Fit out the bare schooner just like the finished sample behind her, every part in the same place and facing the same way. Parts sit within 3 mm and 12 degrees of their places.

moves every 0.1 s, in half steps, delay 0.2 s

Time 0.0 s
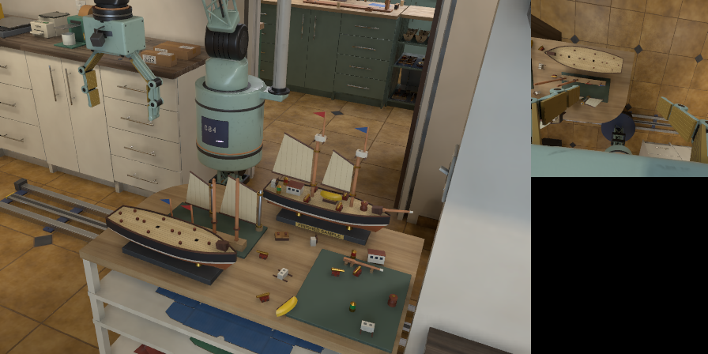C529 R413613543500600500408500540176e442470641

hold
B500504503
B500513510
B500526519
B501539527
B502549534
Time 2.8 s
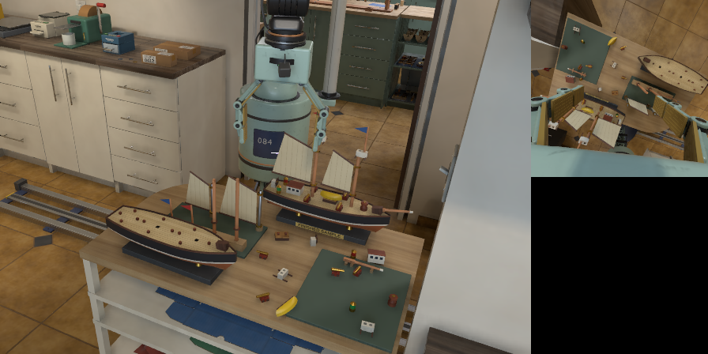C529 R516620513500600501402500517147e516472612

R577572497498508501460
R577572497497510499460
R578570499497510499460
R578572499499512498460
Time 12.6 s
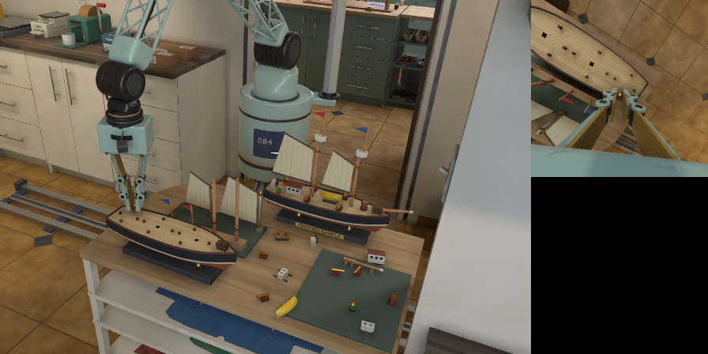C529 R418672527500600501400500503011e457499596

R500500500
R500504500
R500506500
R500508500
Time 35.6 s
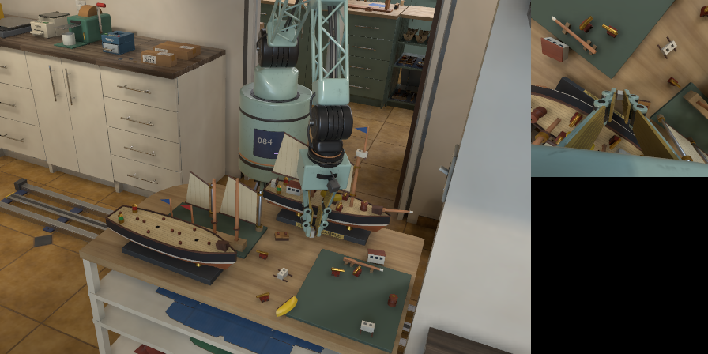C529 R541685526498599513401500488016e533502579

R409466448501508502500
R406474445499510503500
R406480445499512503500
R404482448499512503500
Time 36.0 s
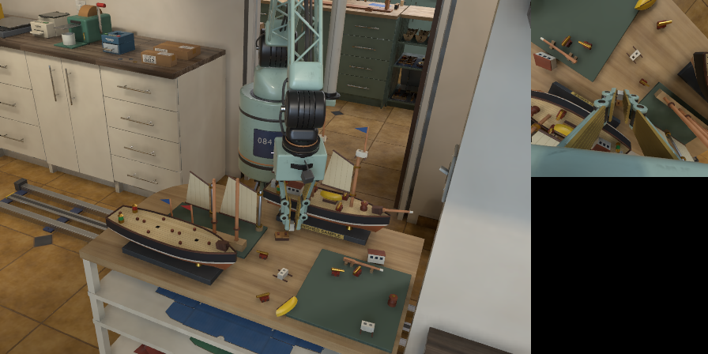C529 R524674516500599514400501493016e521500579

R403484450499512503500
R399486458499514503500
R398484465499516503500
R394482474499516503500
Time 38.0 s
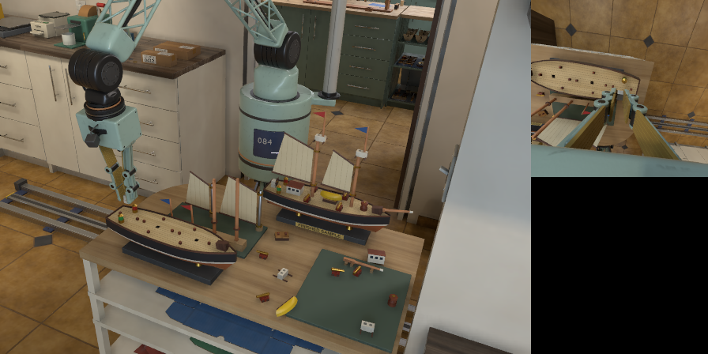C529 R413661521507599512409501542016e452506592

R495528504
R500514500
R502508499501500502500
hold
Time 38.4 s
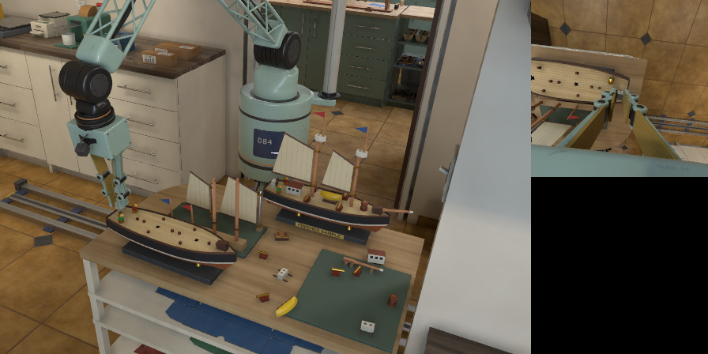C529 R409667523507599513409501542016e450509591

hold
hold
hold
hold
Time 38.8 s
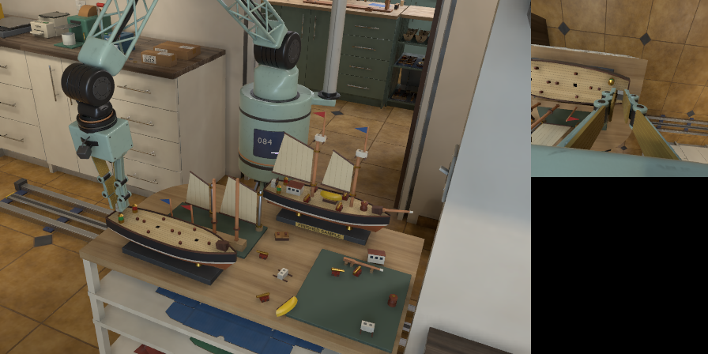C529 R409668523506599513409500542016e450509590

R498502501
R498504501
R498506501
R500508500
R500510500
R500510500
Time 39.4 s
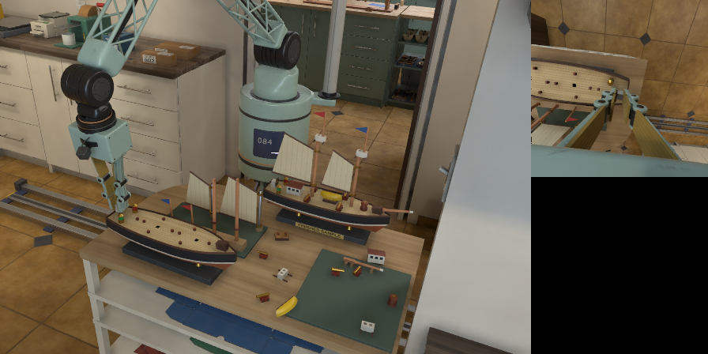C529 R409669523506599513409500542016e450510590

R500510500
R500514500
R500508500
hold
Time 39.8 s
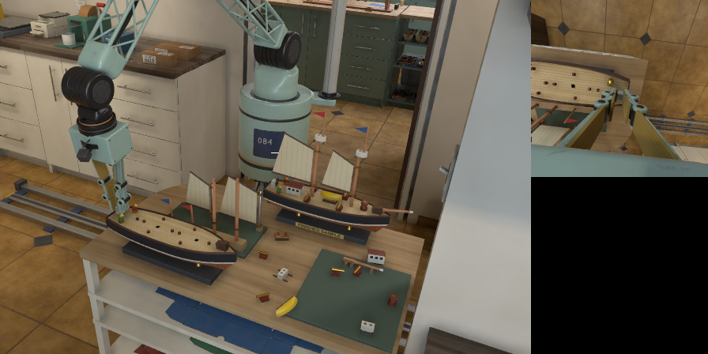C529 R409671523506599512409500542016e449511589

hold
R500500500
hold
hold
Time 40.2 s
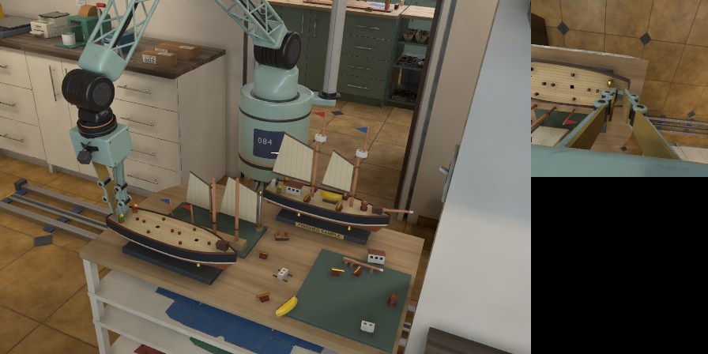C529 R409672523506599513409500542016e449511589

hold
R500500500500500500510
hold
hold
hold
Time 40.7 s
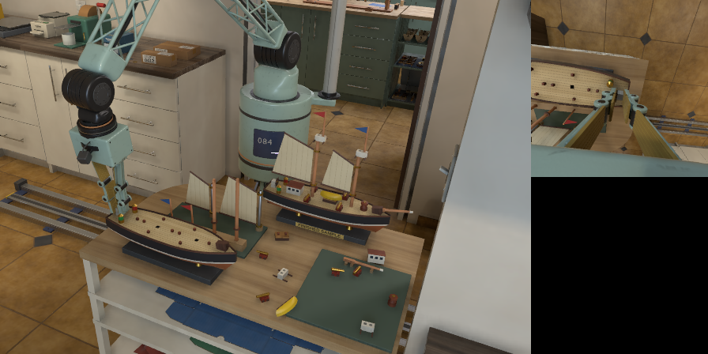C529 R409672523506599513409500542016e449511589

hold
hold
R500486500
R498472501
R498458501
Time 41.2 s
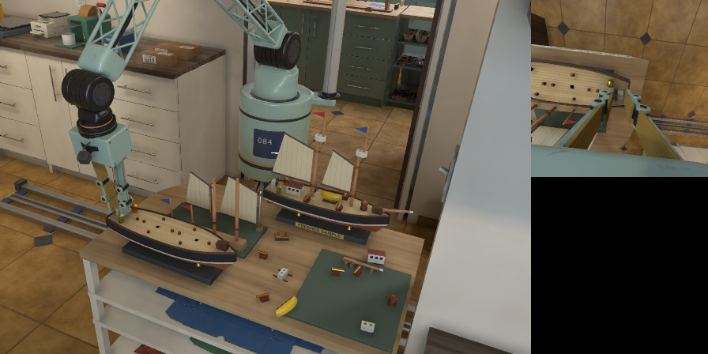C529 R409672523506599513409500542026e449511589

R503454497
R527444487500504500500
R552440472500508500500
R577456459500510500500
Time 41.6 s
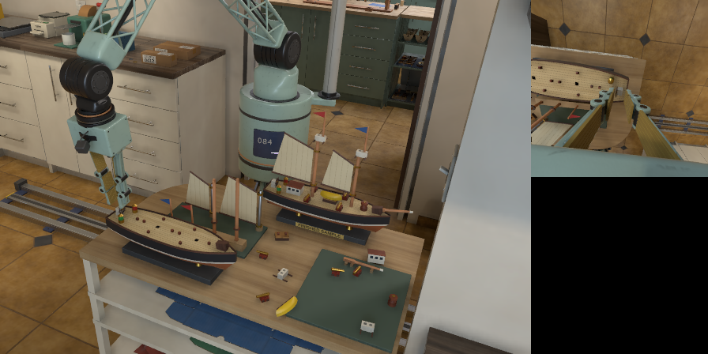C529 R410662522506599512410500543026e453505593

R592478452498510501500
R597496449498514501500
R597500449498516501500
R597506449498520501500
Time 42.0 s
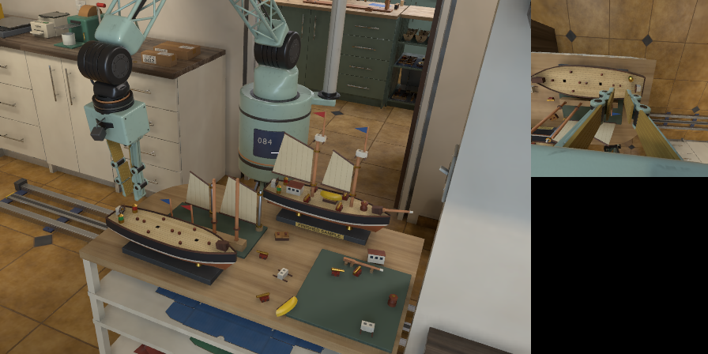C529 R427654513506599511413500550026e465501590

R599508448496522499500
R597510449494524500500
R597512449494526502500
R597516449494528502500
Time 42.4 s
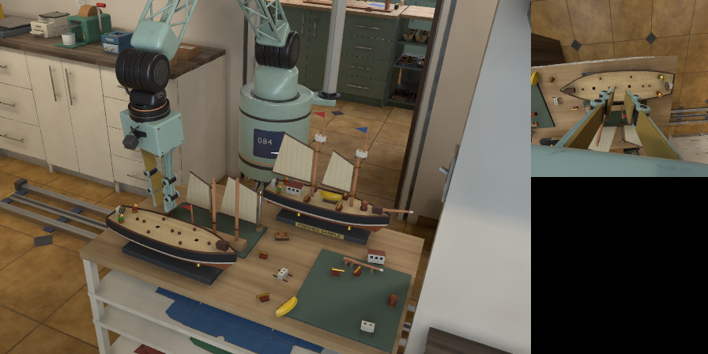C529 R449655502505600508422499563026e477501585

R597518449494528502500
R595520451494526502500
R595522451494526502500
R593528450494524502500
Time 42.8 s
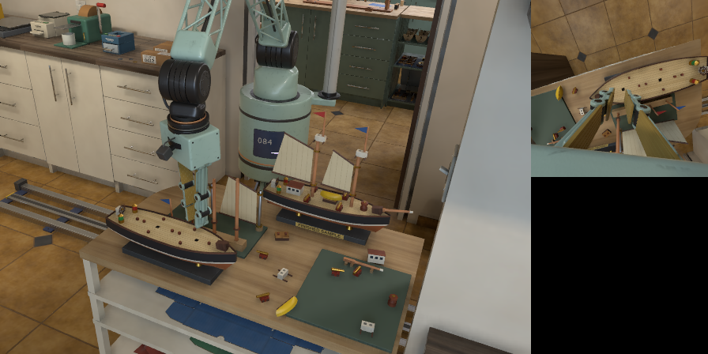C529 R470659492503600505437498578026e490504579

R593532450496520499500
R592540452496518499500
R586548454496516501500
R575556460496512501500
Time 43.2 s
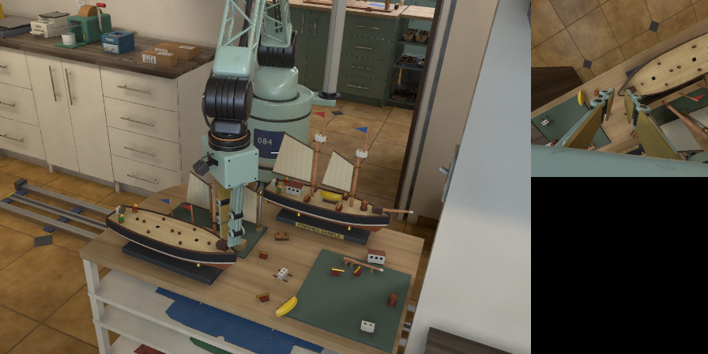C529 R491665481502600503452498588026e503511572

R560564465496508499500
R542564480496506499500
R521556489496504499500
R509542495
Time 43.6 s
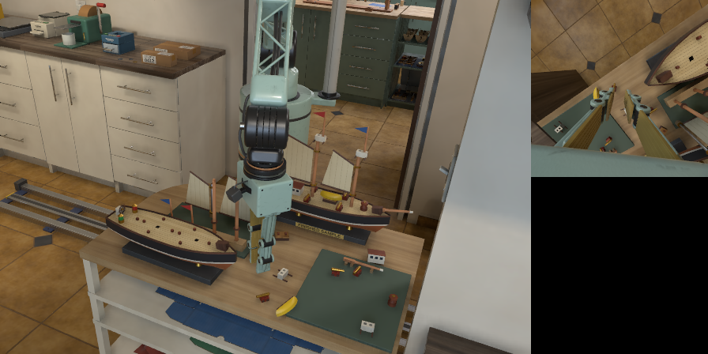C529 R507678473500600502460498592026e511522564

R502528499497502499500
R500516500
R500508500
hold
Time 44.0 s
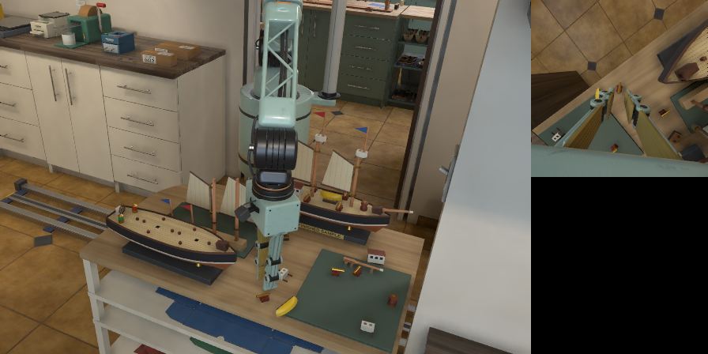C529 R509686472500600501462499593026e512525561

R500500500
hold
hold
hold
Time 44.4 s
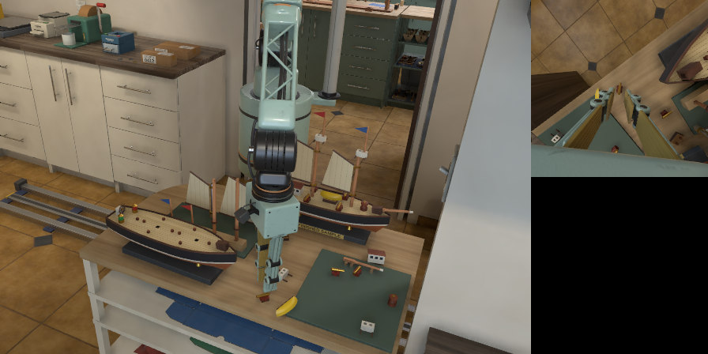C529 R509687472500600500462500592026e512525561

R500522500
R500544500
R499548498499498498500
R500532500
R500516500
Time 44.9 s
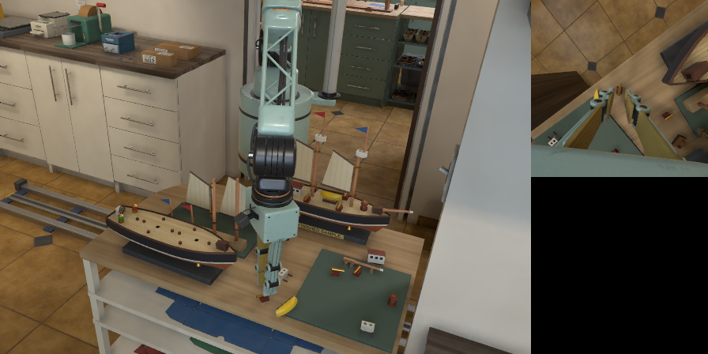C529 R509691472500600501462499592026e512528560

R500512500498500501500
hold
hold
hold
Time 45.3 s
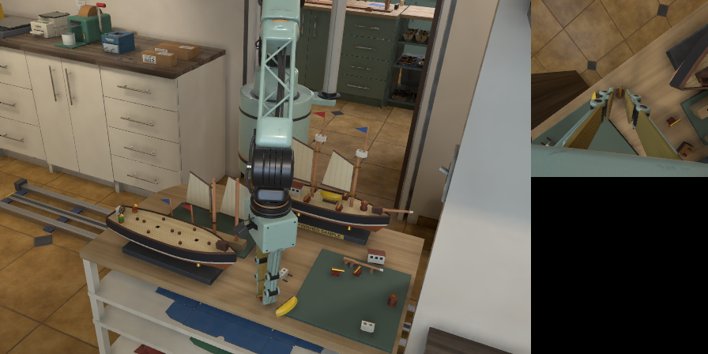C529 R509697472501600500461500592026e511531558

hold
hold
R500500500500500500474
hold
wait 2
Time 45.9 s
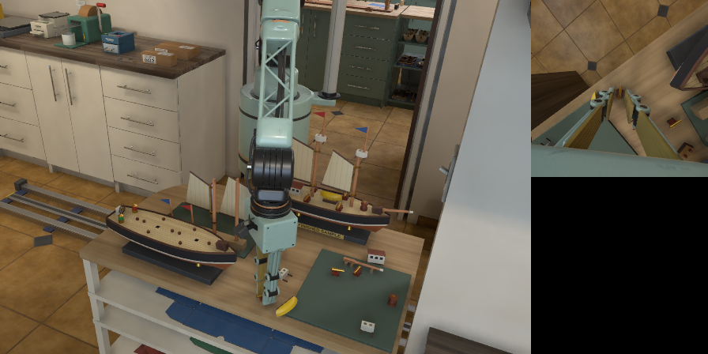C529 R509697472501600500461500592026e511531558

hold
hold
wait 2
R500484500
R500466500500498500500
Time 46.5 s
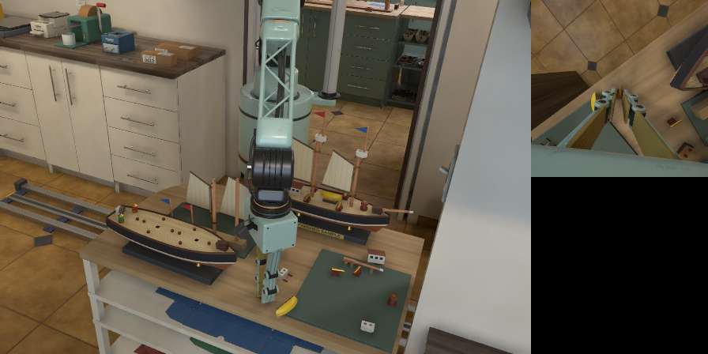C529 R509697472501600500461500592014e511531558

R495446504500496500500
R489434504502492499500
R474422511502486499500
R460418518502482499500
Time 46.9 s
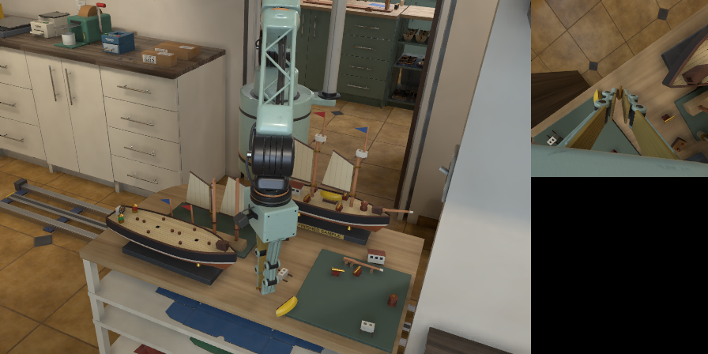C529 R508686472500600499458501591014e511524562

R441426526502476499500
R427438529503470501500
R420450533504466501500
R415456535503462501500
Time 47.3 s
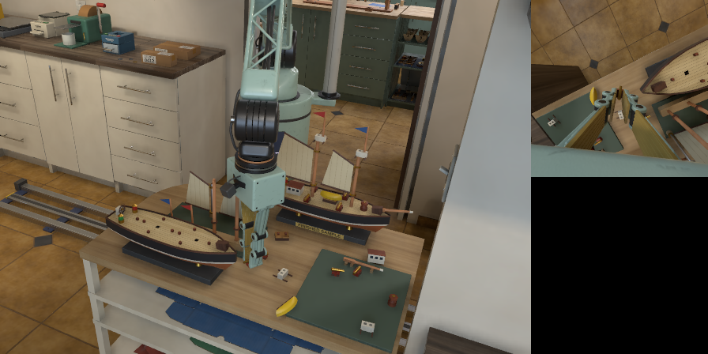C529 R498671476501600498444502583014e506514569

R411466536503460501500
R410472539503462501500
R409480537503468501500
R409488537503472501500
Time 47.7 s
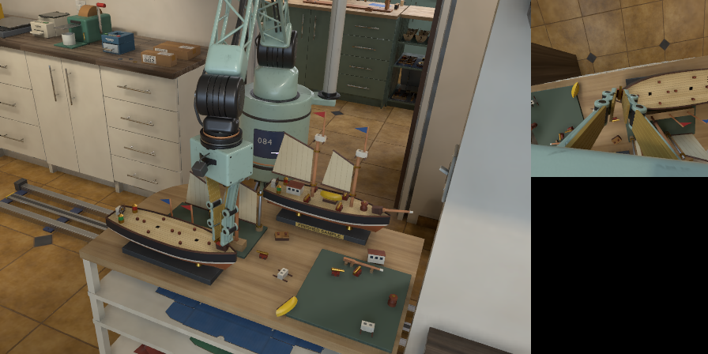C529 R477662485501600499420502561014e493505578

R417504536503478503500
R430518530501486504500
R454532520501490504500
R474536511501494502500
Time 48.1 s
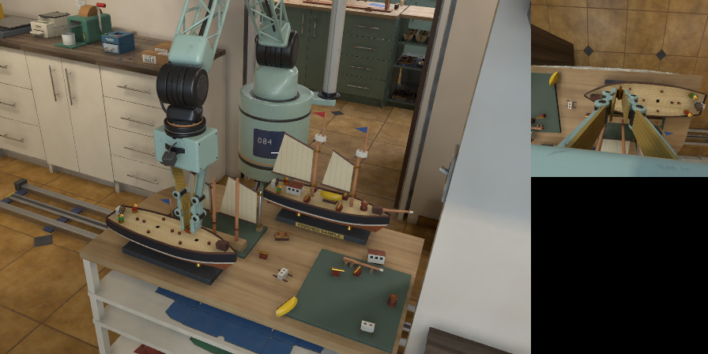C529 R460661492502600500412501547014e484503581

R489532504501496502500
R496522501
R500514500
R502508499
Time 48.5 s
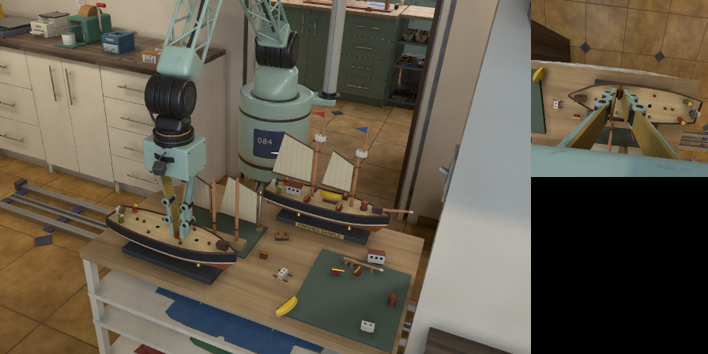C529 R455668494501600501410501543014e480506580

hold
R500500500
hold
hold
hold
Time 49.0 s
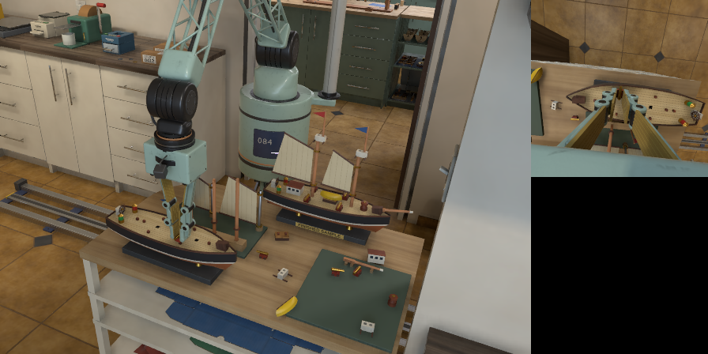C529 R455669494500600501410500543014e480507579

R501502502
R501504502
R501508502
R500510500
R500510500
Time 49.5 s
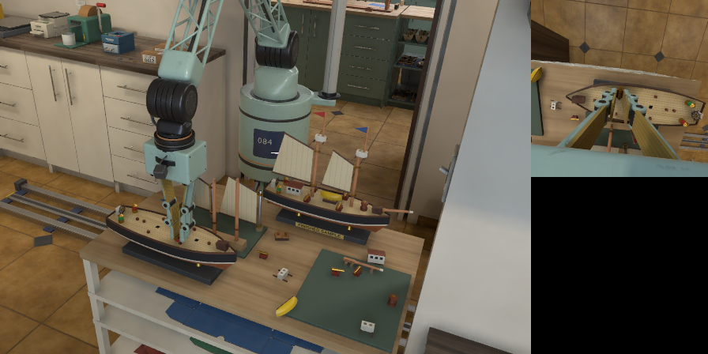C529 R455670494501600500410500543014e480508579

R500508500
R500508500
R500510500
R500508500
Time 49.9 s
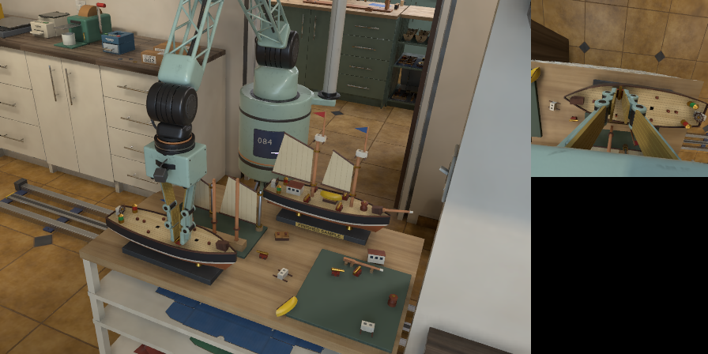C529 R455672494501600500410501543014e479509578

hold
hold
R500500500
hold
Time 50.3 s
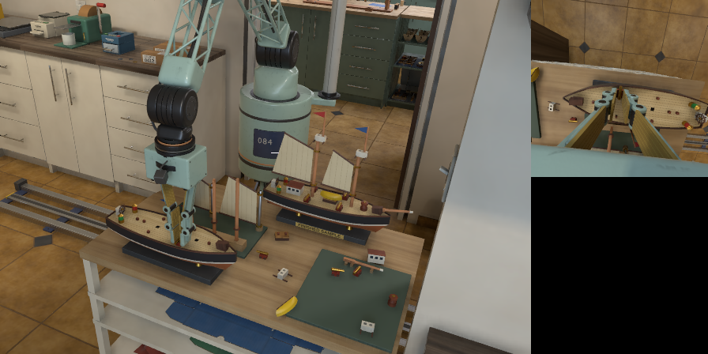C529 R455673494501600500410500543014e479509577

hold
hold
R500500500500500500510
hold
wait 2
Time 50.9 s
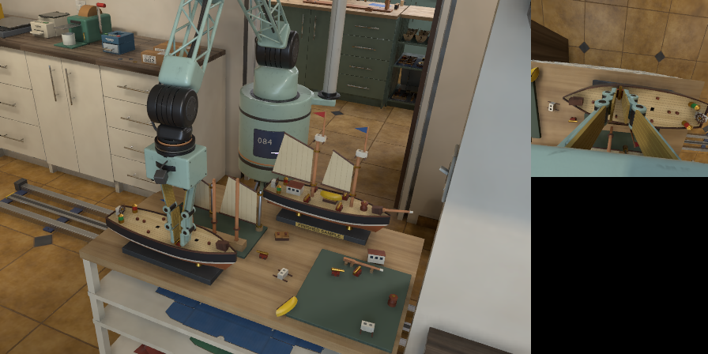C529 R455673494501600500410500543017e479509578

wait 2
R500478500500500500506
R502452499
R514430497500510500500
R531430492500520500500
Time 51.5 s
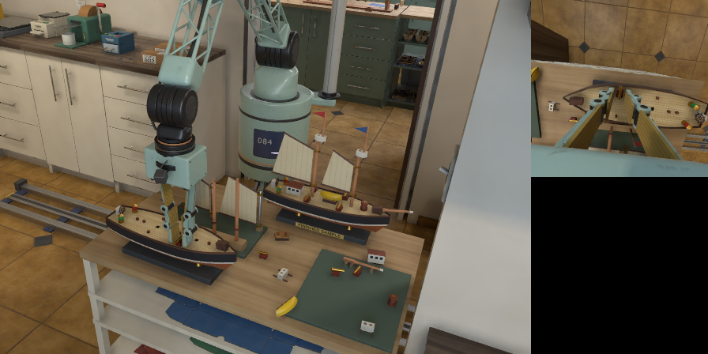C529 R455670494501600500410500543030e480506580

R563454485500532500500
R588484479502542499500
R599512480502554499500
R595524487502562499500
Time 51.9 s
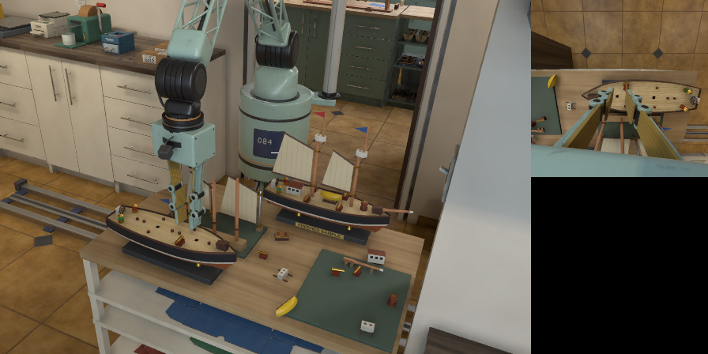C529 R462658493500600499417501556030e485501583

R587526502500566500500
R579528516499568498500
R575524534499568498500
R568524545499566498500
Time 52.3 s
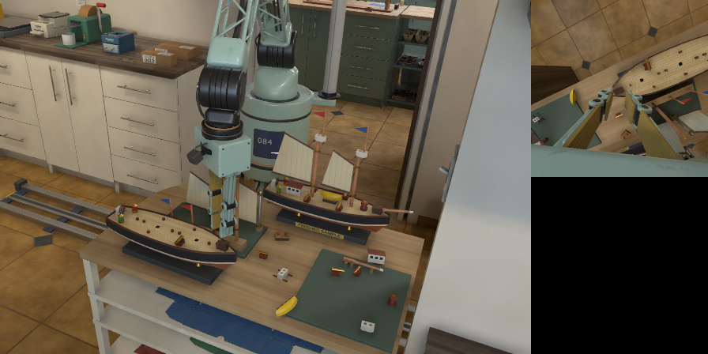C529 R483662490499600500451499587030e497502580

R566530558499564498500
R563536568499560498500
R553550563501550497500
R542558549501536497500
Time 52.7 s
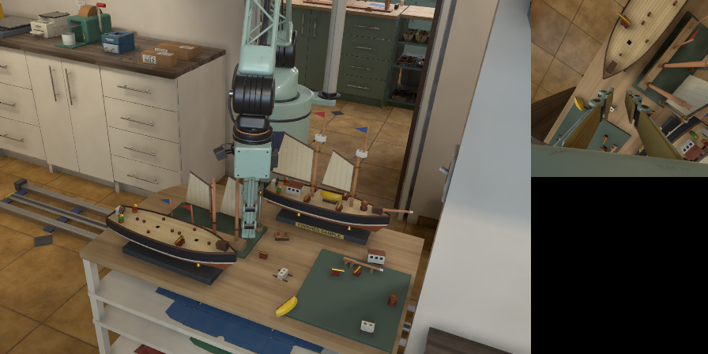C529 R498668500499600500500500600030e506498582

R525560530501524497500
R514552516501516497500
R504540507501510497500
R503526503
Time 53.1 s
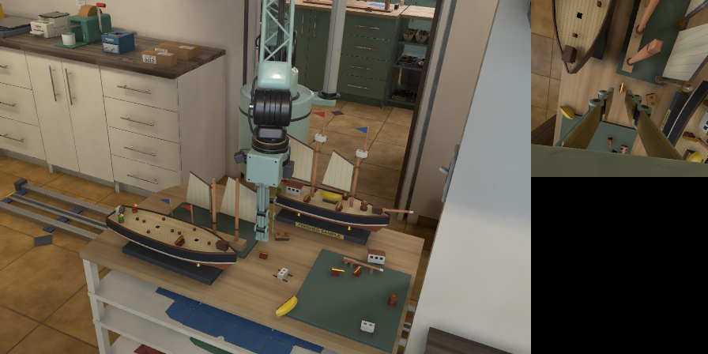C529 R508680511499600499530501595030e511499580

R500514500
R499508498
R500504500
hold
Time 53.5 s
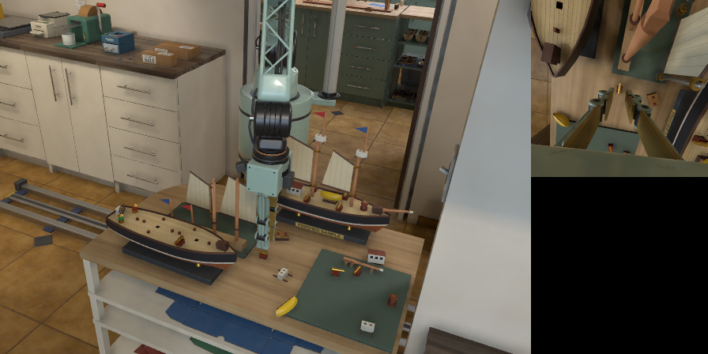C529 R508686512500600500534500594030e511503577

hold
hold
hold
R500522500
R500544500
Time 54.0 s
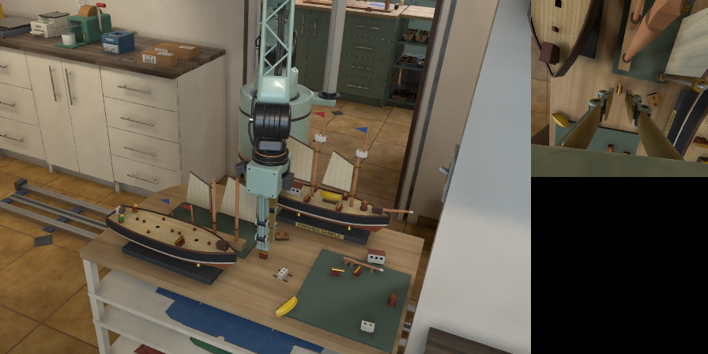C529 R508687512500600500534500594030e511503577

R502546499502502499500
R502530499
R500518500
R500512500
